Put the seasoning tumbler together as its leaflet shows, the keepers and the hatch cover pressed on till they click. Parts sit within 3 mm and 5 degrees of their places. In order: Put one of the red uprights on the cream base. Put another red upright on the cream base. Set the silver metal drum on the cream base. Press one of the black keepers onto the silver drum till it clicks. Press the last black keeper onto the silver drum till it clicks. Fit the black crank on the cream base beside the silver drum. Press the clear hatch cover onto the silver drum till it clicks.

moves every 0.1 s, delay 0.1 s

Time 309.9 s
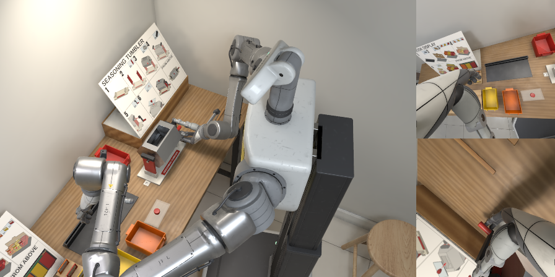C552 R466850537408501540504600508100t509493634i526609635m507609635r489544571e536769570 L425788406553585501585447505104t506535618i525364618m506364618r489363614e445734320

R523500489
R524500488
R519499490
R512499494
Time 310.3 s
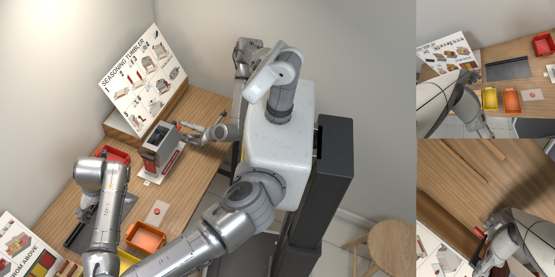C552 R475850533408501540505600507100t509493634i526609635m507609635r489544571e541772569 L425788406553585501585447505104t506535618i525364618m506364618r489363614e445734320

hold
hold
hold
Lt500499501i500501501m500501501
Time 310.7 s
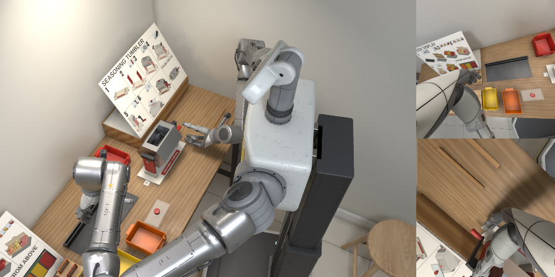C552 R476850532408501540504600508100t509493634i526609635m507609635r489544571e542772569 L425788406553585501585447505104t506535618i525364618m506364618r489363614e445734320

Lt500495504i497506506m499516505r499509505
Lt501487510i494514512m499560499r498545509
Lt502481513i493517513m500580479r499583485
Lt502481511i494519511m501566462r500579461
Lt501487506i497513506m502532464r500547454
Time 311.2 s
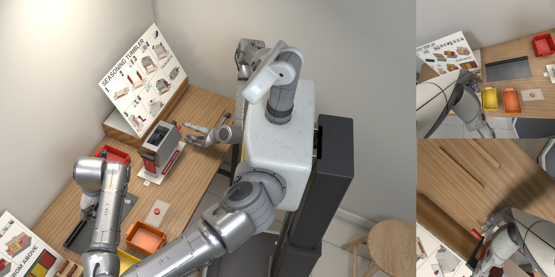C552 R476850532408501540504600508100t509493634i526609635m507609635r489544571e542772569 L425788406553585501585447505097t508519629i518378630m505434610r489429614e445734320

hold
Lm500503492r502503487
R501499499 Lr501500493
R506493503 L504505503501503501500t501496501i500503501m500501498
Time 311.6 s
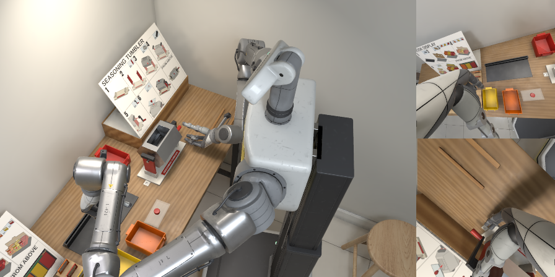C552 R476850532408501540504600508100t509493634i526609635m507609635r489544571e542772569 L425788406553585501585447505074t509511633i516388634m506452582r489457575e445734320

R514480509 L508515510502508504500t501493501i500506501
R521471514e512472516 L514527518504514507500t502491501i500509501
R523469516 L519538525506519510500t502490500i500510500
R517476513 L522545529507523511500t502490500i500510500
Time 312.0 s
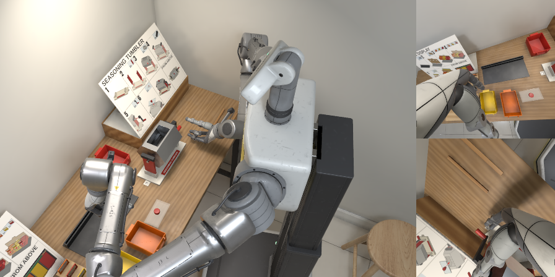C552 R482842536408502540505600507100t509493634i526609635m506609635r489544571e547762575 L428796412547588497588453491061t510502634i516397636m506453580r489456571e445743322

L522547530507524512500t502490500i500510500
R502496501 L522547529507523512500t502490500i500511500
L522547529507523512500t502490500i500511500
L523547529508524513500t502490500i500511500e514539511
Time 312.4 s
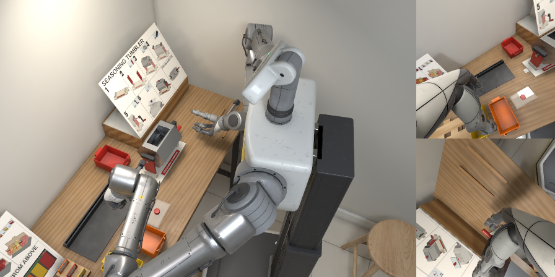C552 R485838539408501540505600507100t509493634i526609635m506609635r489544571e549759576 L436816424530595492585469458042t512490634i516410636m506453580r489456571e449760328

L523547529508524513500t502490500i500506500
L523548528508524512500i500505500
L522548528508523512500t499500499i500505499
L520547524507521511500t501486497i502520496m500500498r500500498
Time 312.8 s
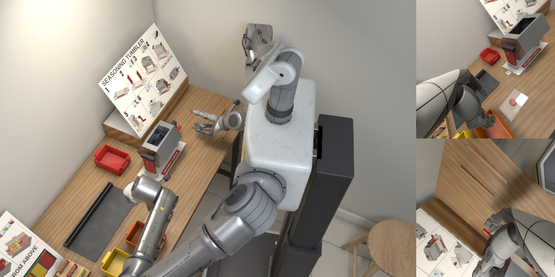C552 R485838539408501540504600507100t509493634i526609635m506609635r489544571e549759576 L444835436511599494569488429027t514479634i516418636m506453580r489456571e455775333

L516545518505516508500t500501500i500502500m500499500r500500501e517527509
L510538510504510505500t500501501i500499501m500500501r500500501e513520507
L504527504t499505502i499491502
L501516500
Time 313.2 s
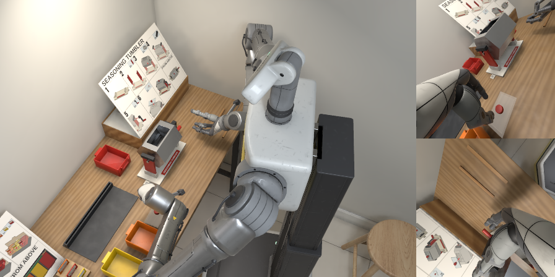C552 R485838539408501540504600507100t509493634i526609635m506609635r489544571e549759576 L449852444501600499554499416023t514478634i517424635m507453580r489456571e461784336

L500506499501500501500t500499500i499498500
hold
hold
hold
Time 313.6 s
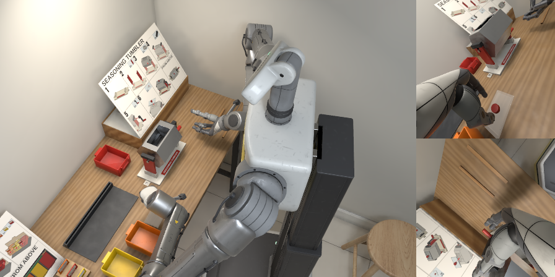C552 R485838539408501540504600508100t509493634i526609635m506609635r489544571e549759576 L449855444500600500554500416024t514477634i516421636m507453581r489456571e462785336

L501508499
L501516499
L501522499
L500522499
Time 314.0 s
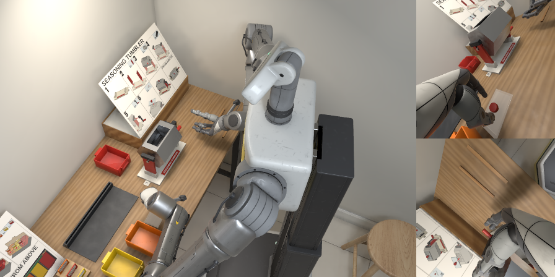C552 R485838539408501540504600507100t509493634i526609635m506609635r489544571e549759576 L449859444500600500554500416024t514477634i516421636m507453581r489456572e464788337

L501517499
L500510499
L501505498
hold
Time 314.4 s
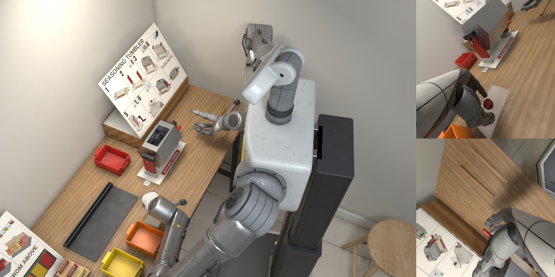C552 R485838539408501540504600507100t509493634i526609635m506609635r489544571e549759576 L448866444500600500554500416024t514477634i516421636m507453581r489456572e467790338

hold
hold
Lt500498500i500503500
Lt501495500i500506500
Lt501495500
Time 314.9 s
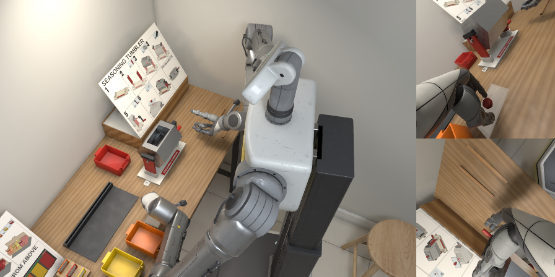C552 R485838539408501540504600507100t509493634i526609635m506609635r489544571e549759576 L449866444500600500554500416022t514476634i516422636m507453580r489456572e467790337

Lt501495500i500507500
Lt501496500i500507500
Lt500496500i500507500
Lt501496500i501508499
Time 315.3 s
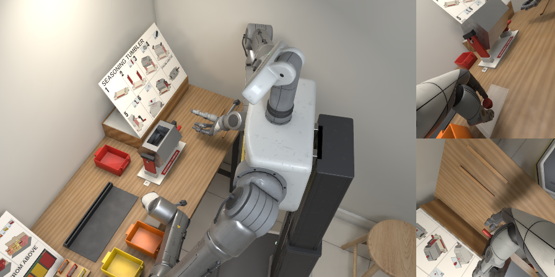C552 R485838539408501540504600507100t509493634i526609635m506609635r489544571e549759576 L449866444500600500554500416013t515470634i516428636m507453580r489456572e467790337

Lt501496500i501508499
Lt501496500
Lt500495498i501508498m500500499r500500499
Lt501488496i502514495m500500497r500500497
Lt501482494i503520493m500500496
Lt502481494r500500497
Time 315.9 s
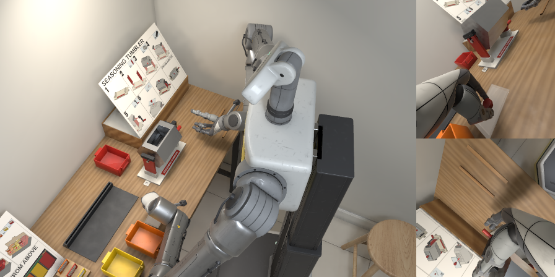C552 R485838539408501540504600507100t509493634i526609635m506609635r489544571e548759576 L449866444500600500554500416009t515468634i517434635m507453579r489456570e467790337

Lt502481494m500500497r500500497
Lt502481494m500500497r500500497
Lt502482495m500500497r500500497
Lt502482495m500500497r500499497
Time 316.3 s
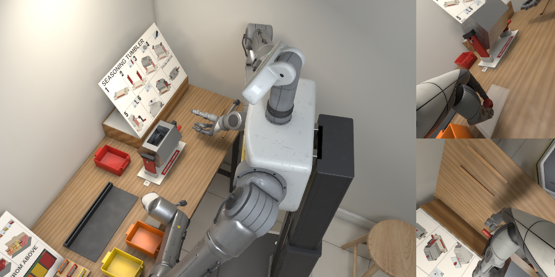C552 R485838539408501540504600507100t509493634i526609635m506609635r489544571e549759576 L449866444500600500554500416008t516468634i517434635m507453574r489456566e467790337

L500497499t502482495m500500497r500499497
L500486499t502482494m500500497r500499497e491490499
L500472500t502482494m500500497r500499497
L501457502500501500500t502482494m500500497
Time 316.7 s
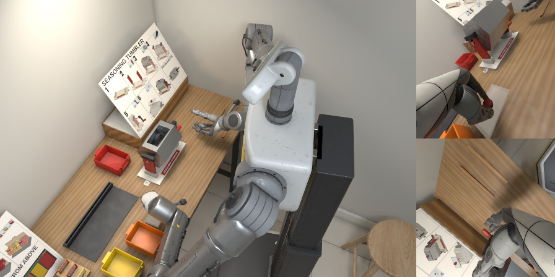C552 R485838539408501540504600508100t509493634i526609635m506609635r489544571e548759576 L448861444500600500554500416008t516468634i517434635m507453571r489455562e464787337

L501447507t502482495m500499497r500499498
L501445517t502482495r500499499e473477512
L501448527t502482495e471479525
L501451534500501499500t502482495
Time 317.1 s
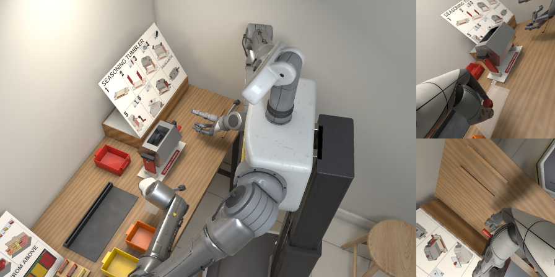C552 R485838539408501540504600508100t509493634i526609635m506609635r489544571e549759576 L449840450500600501553501415009t516468634i517434635m507452568r489454560e455779341

L501452536t502482494
L501453536t502482494
L502454537500501500500t502482494e476478542
R501499498 L502457541t502482495
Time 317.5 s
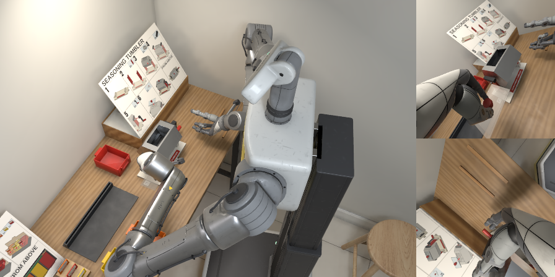C552 R485838539408501540504600508100t509493634i526609635m506609635r489544571e548759576 L449821466500600501553500415009t516467634i517434635m507452568r489454560e445772356

L502463546500501500500t502482495
L501473551500501500500t502482495
L501484554t502482494
L501496556501501500500t502482494e502494556
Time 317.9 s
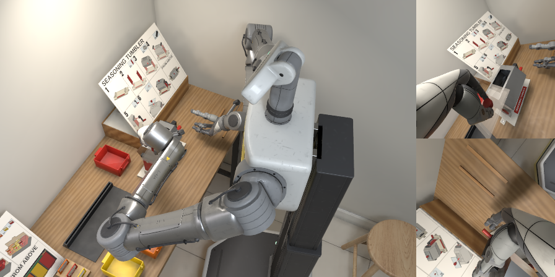C552 R485838539408501540504600507100t509493634i526609635m506609635r489544571e548760576 L449809487501600500551499414009t516468634i517434635m507452568r489454560e440766378

L501507555501501501500t502482494e507497553
L501515547501501501500t502482495
L501519536t502482495
L501518520t502482495
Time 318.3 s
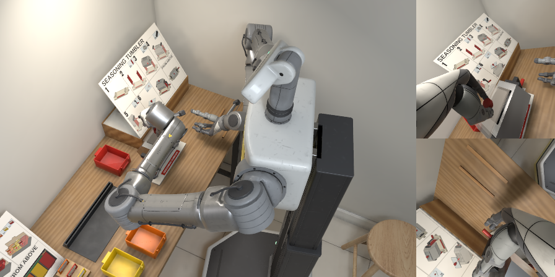C552 R485838539408501540504600507100t509493634i526609635m506609635r489544571e548760576 L449815507501600499550499414009t516468634i517434635m507452568r489454560e444766397

L501513507t502482494
L500507499t502482494
Lt502482494
Lt502482494i503518494
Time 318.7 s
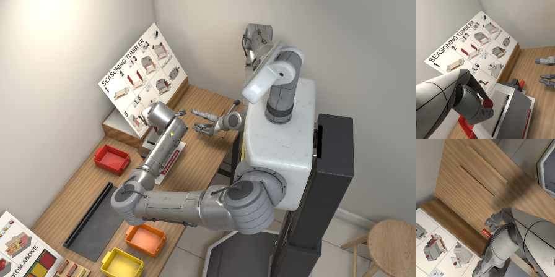C552 R485838539408501540504600508100t509493634i526609635m506609635r489544571e548760576 L449818509501600500550500414009t516467634i517434635m507452568r489454560e446768398

L501500499t502482494
Lt502482495
Lt501482495
Lt501482495
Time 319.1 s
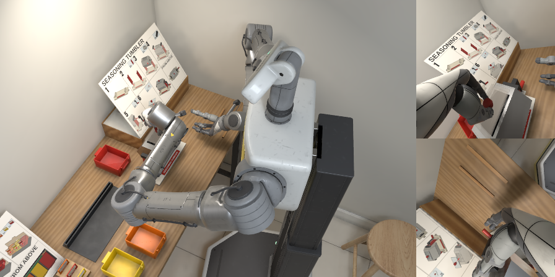C552 R485838539408501540504600507100t509493634i526609635m506609635r489544571e548760576 L449819509500600500550500414008t516467634i517433636m507452568r489454560e446768398

L500501498501500500500t502482494
L500503497t502482494
L500504497501500500500t502482494
L501504497501500500500t501482494
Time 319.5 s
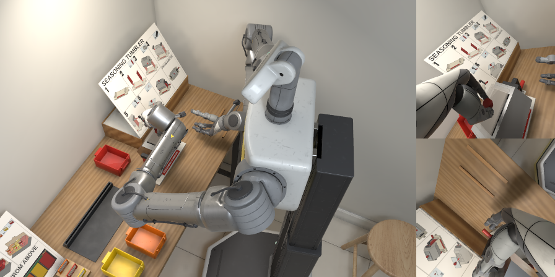C552 R485838539408501540504600507100t509493634i526609635m506609635r489544571e548760576 L449820509501600501550501414008t516467634i517433636m507452568r489454560e446769398

L501505498501500500500t501482494
L501505499t501482494
L501504499t501482494
L501504499t501482494
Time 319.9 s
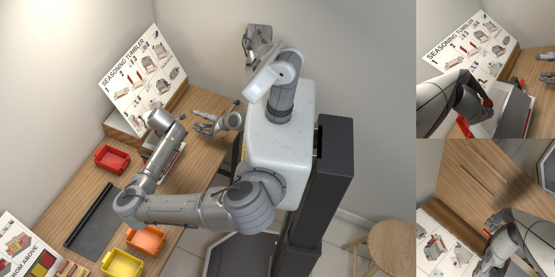C552 R485838539408501540504600507100t509493634i526609635m506609635r489544571e548760576 L449822508501600502550502414008t516467634i517433636m507452568r489454560e447771397

Lt501482494
Lt501482494
Lt501482495
Lt501482495
Lt502478492i504523491r500500501
L501502499t504465484i507535482m500500501
L501504499t506458479i509541477
